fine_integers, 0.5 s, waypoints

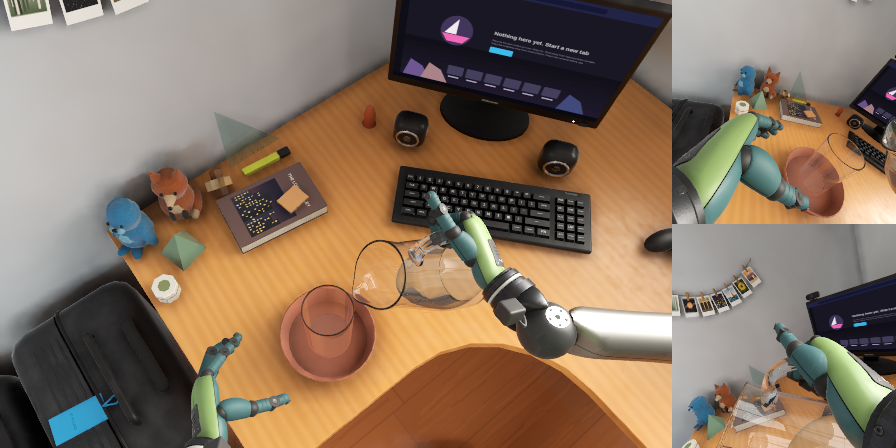R 510 78 259, 46 79 -40, 87 -31 39, 0, tips 66 95 80, 21 42 63, 5 44 57, -12 44 56, -29 43 57. L 378 336 150, 45 -72 -53, -85 -53 1, 96, tips 15 12 123, 21 -106 124, 4 -106 126, -13 -107 122, -29 -105 102. Camera 177 246 981, 45 -7 -89, -17 -99 -1
50971,7806,25853,-17607,-16161,-14868,0,6603,9504,7957,2142,4223,6316,467,4410,5674,-1200,4410,5580,-2887,4343,5655,37800,33591,14962,20950,-11599,11584,9600,1530,1176,12285,2075,-10570,12416,420,-10606,12570,-1250,-10712,12165,-2862,-10481,10199

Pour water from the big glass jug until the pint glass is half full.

50852,7613,26169,-17714,-16164,-14696,0,6388,9587,7919,2230,4606,5998,485,4689,5567,-1291,4642,5539,-2896,4414,5708,37753,33498,14973,20949,-11602,11590,9600,1534,1254,12296,2075,-10647,12414,424,-10625,12567,-1244,-10677,12165,-2854,-10496,10203
